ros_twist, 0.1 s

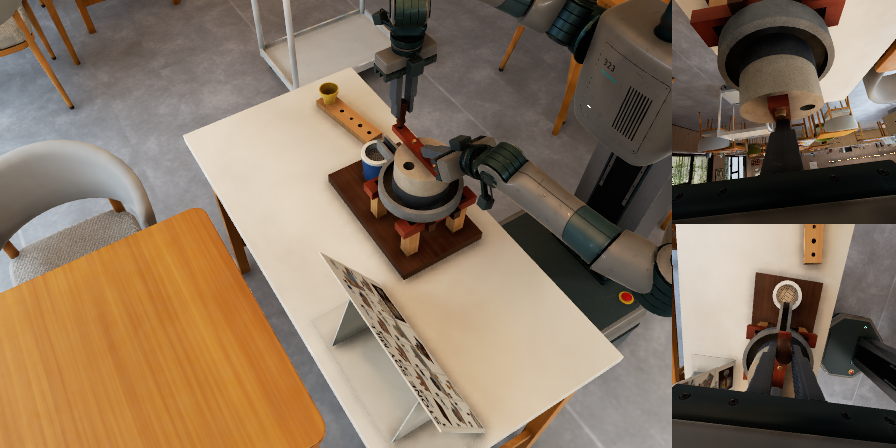R 580 -227 336, 0 0 -100, -100 -1 0, 23. L 580 -118 292, 1 -82 -57, 100 1 1, 0. Base. Camera 1174 585 1258, -27 -53 -81, -87 49 -4

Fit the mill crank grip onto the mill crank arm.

right_twist: {linear: {x: 0.002, y: 0.002, z: -0.024}, angular: {x: 0.00, y: 0.00, z: 0.00}}
right_gripper: {position: 0.001}
left_twist: {linear: {x: 0.000, y: 0.000, z: 0.000}, angular: {x: 0.00, y: 0.00, z: 0.00}}
left_gripper: {position: 0.000}
cmd_vel: {linear: {x: 0.000, y: 0.000}, angular: {z: 0.00}}
